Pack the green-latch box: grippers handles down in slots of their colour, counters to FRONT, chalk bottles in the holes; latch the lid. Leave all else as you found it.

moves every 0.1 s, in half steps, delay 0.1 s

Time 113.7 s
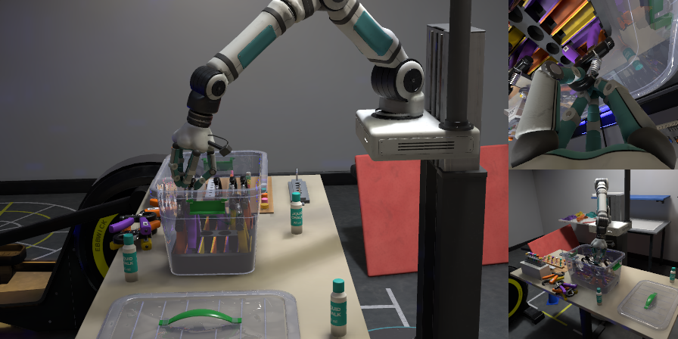C515 R447626693470595504405470497019t500466646i507496647m508508648r496507651l495495650e540516740

R502518502502502500500
R502520502
R502518502500500500500
R504512502
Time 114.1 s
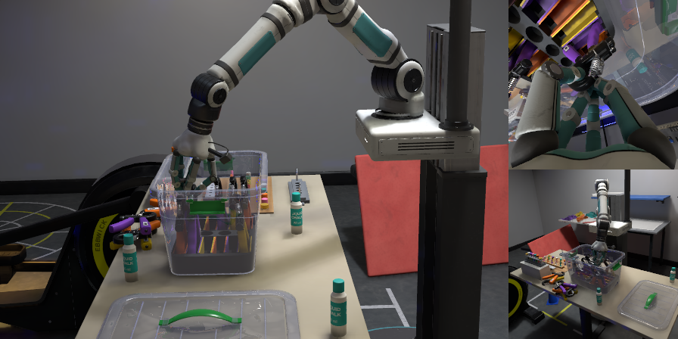C515 R447631693470595505405470498018t500467646i507496647m508508648r496507651l495495650e538518739

Rt500502500
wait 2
R502500504i495504497m494494496l507506496
Rt500501500i502501499m498500498r501498499l500503500
R503500504t500499500i515497500m506511499r491511499l484498500
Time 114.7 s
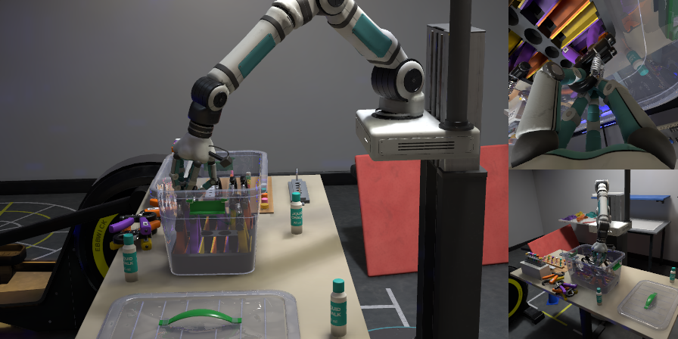C515 R447631693470595505405470498019t500468646i508496647m508509648r496507651l495495650e538518739

Rt500498500i524493499m511518498r485519497l474495497
R503496504t500498501i522494500m511516499r484520498l472494497
R503496504t500498501m508511500r489514497l480495497
R503498504l491497499
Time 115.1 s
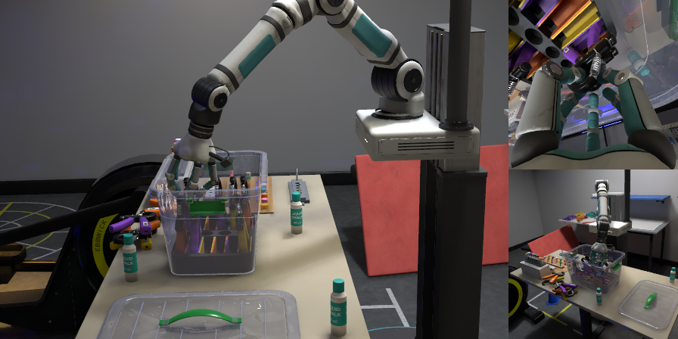C515 R447631694470595505405470498045t500466646i528491647m518524646r483523649l473491648e538518739

R503498504
R503498504
R503498504
R503498504
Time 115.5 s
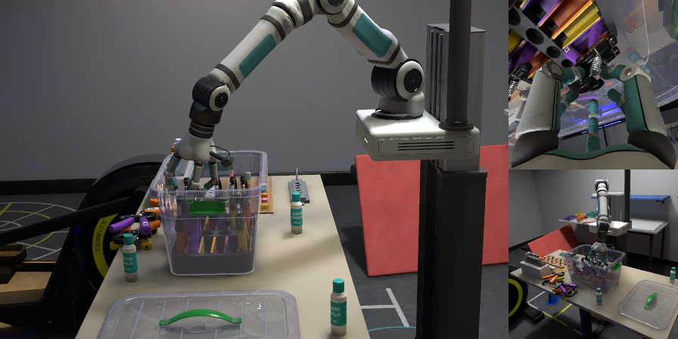C515 R447632694470595505405470498052t500466647i532490647m520527647r480527647l468490647e538517739

hold
R503496504
hold
hold
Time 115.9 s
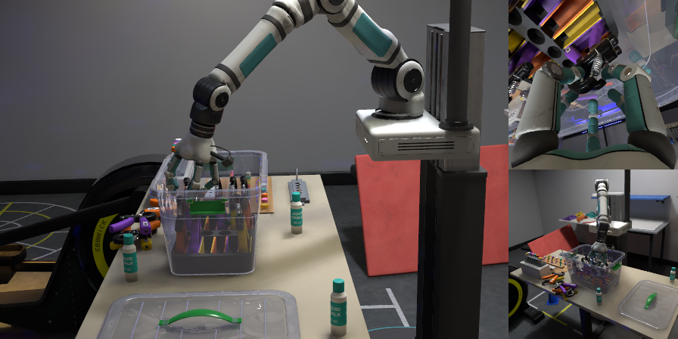C515 R448631695470595505405470498052t500466647i532490647m520527647r480527647l468490647e539517739

R502498502
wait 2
R503498504t500497500i503499500m502503500r498503500l497499500
R505498507t500493499i507498500m504505500r496506500l494498500
Rt500492499m504505500l494498500
Rt500493499r497504500
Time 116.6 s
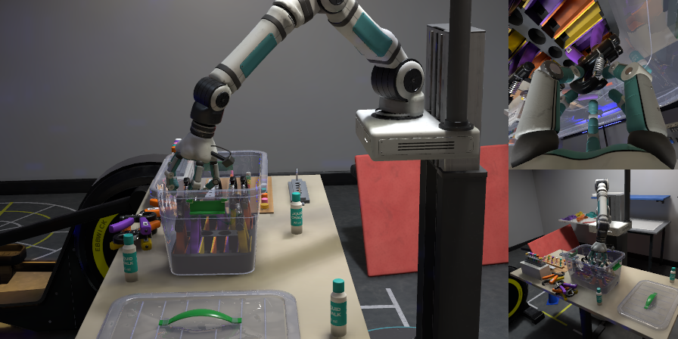C515 R448632695470595505405470498063t500459646i537488647m523531647r477532647l463488647e539517740

Rm501502500
Ri501499500
Rt500502500i494501499m497496499r503496499l505502499
Rt500508499i487503496m492490496r508489496l512504496
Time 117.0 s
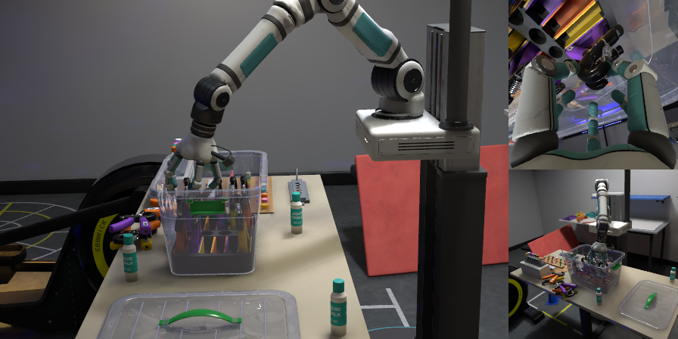C515 R448632695470595505405470498068t500455646i540488647m524533647r476533647l462488647e539517740

Rt500514497i479506493m488483493r512483493l519506493
Rt500513497i482505493l516505494
R504498502t500508497i490501496m496494497r504494497l507502497
R505498505t500501500i501496501m503504502r497504502l496499502
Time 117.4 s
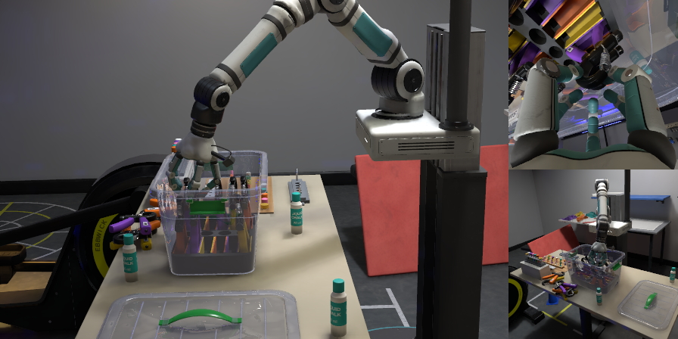C515 R448632695470595505405470498037t500465644i524496642m513517641r487518641l479493641e539517740

R505498507t500493501i513492504m510514505r490514505l483495505
Rt500489502i520490505m514519506r486519506l477493506
Rt500490502i519490504m511516504r489516504l481494504
Rt500493502i514492502
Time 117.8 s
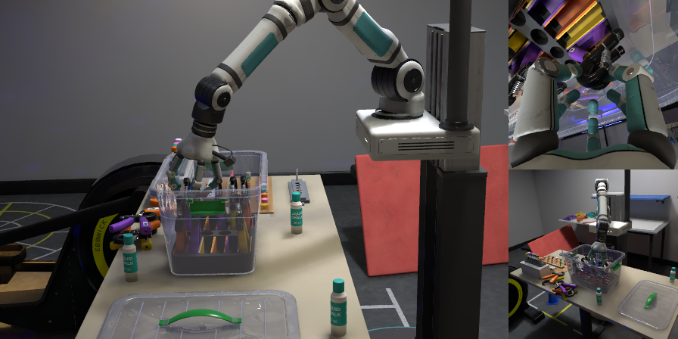C515 R449632696470595505405470498066t500456646i538489646m523532646r477532646l463488646e539516740

Rt500498500i506496500r497504500
Ri501500500
Ri498501500
hold
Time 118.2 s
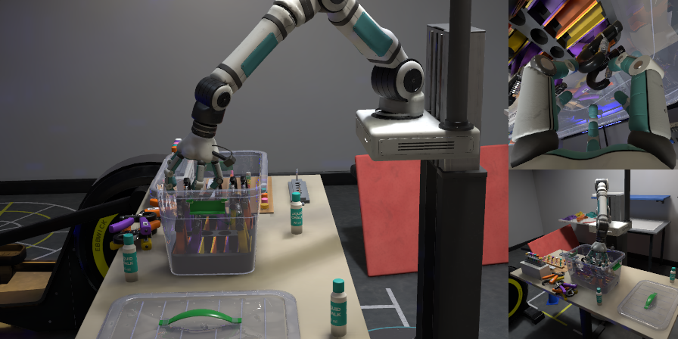C515 R449632696470595505405470498078t500453646i546485647m527538647r472538646l455486647e539516740

hold
hold
R502472502t500503500i497501500m498497500r502497500l504501500
R502444502t500506500i494502500m496494500r504495500l507502500
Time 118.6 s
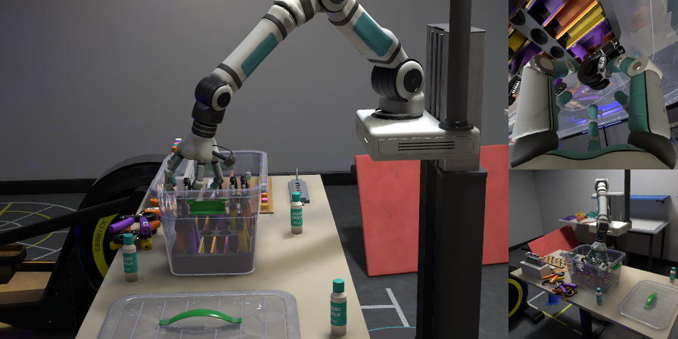C515 R449631696470595505405470498078t500453646i545485647m527538647r472538646l455486647e540515740

R502416502t500509500i491503500m494491500r506492500l510503500
R499404510498506500500t500511500i490504500m497495500r506491500l505502500
R479416538491528495500t500504500i495502500m497495500r503496500l505502500
R458444567483550492500t500504500i496502500m498497500r502497500l504501500
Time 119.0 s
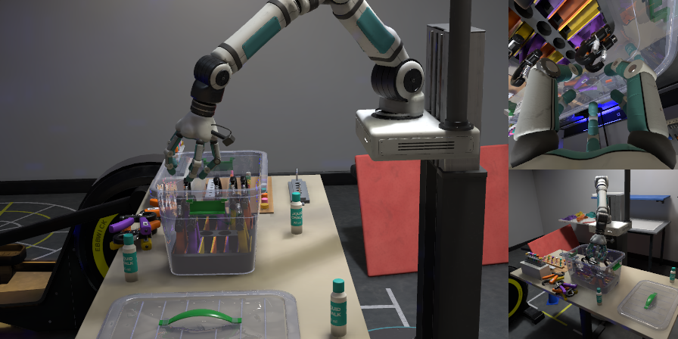C515 R448614697470595505405470502058t500464646i535489647m522530647r478530646l464488647e544510745

R443474586481562490500t500505498i492503497m494492497r505494497l510503497
R441492592481568488500t500501500i498500500m499499500r501499500l502500500
R440498594483572488500t500502500i496501499m497497499r502497500l504501499
R440498594485572488500t500506498i491503496m494492496r505492497l509503496
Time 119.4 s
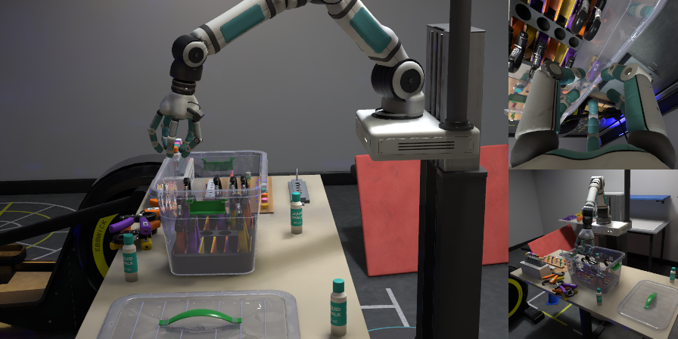C515 R434609717482598503418483555050t500466646i531490646m519526646r481527646l470490646e535514752

R442498594487572488500t500500501i499500500m499500500r500499500l501500500
R442498594487572488500i504499501m503504501r498503501l495499501
R440500594489572489500i507498503m505506503l493498503
R441506592493570487500
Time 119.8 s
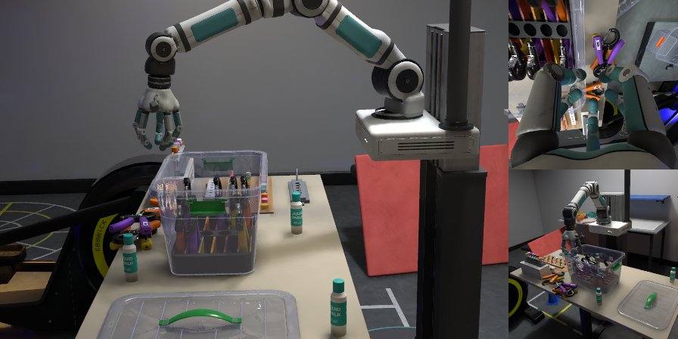C515 R421609737493600501457496590049t500467647i530490646m519526646r481526646l469490646e523525759

R450536579495560489500t500499500
R460564564497548492500
R477568538498528496500
R492556515500512498500
